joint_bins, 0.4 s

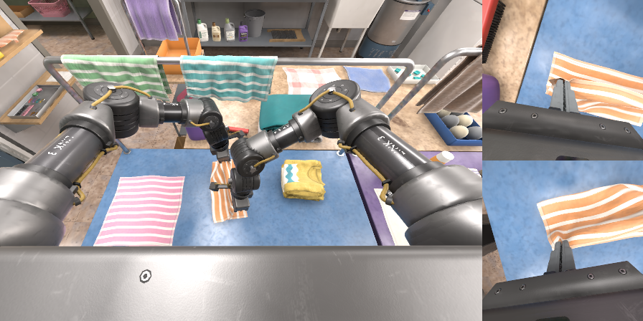R joints 78 -3 -120 104 -55 -21 92, 350 22 950, 0 15 -99, 98 18 3, 2. L joints 77 9 -111 77 -56 -13 77, 554 64 949, 14 -11 -98, -98 -19 -12, 2. Torso joints 943. Base. Head 0 58. Camera 119 0 1625, 53 0 -85, 0 -100 0

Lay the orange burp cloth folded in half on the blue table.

116 134 118 115 137 123 107 9 117 113 118 100 144 129 121 10 129 128 128 128 128 128
